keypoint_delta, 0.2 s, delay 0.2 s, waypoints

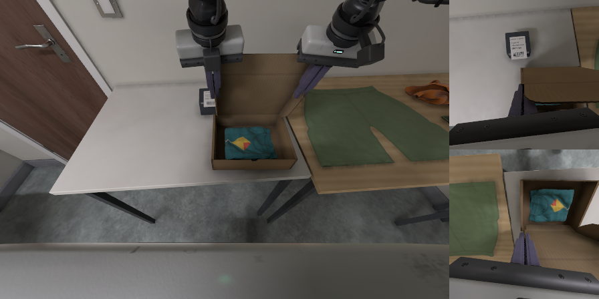R 222 261 393, -1 95 31, -99 -4 12, 3. L -29 260 392, 0 95 31, 99 -4 12, 3. Base. Head 0 54. Camera 488, 0 81 58, 100 0 0

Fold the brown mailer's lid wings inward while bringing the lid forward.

R500542449504477552496475552 L501542450502475550494477550 B500500500 E499499
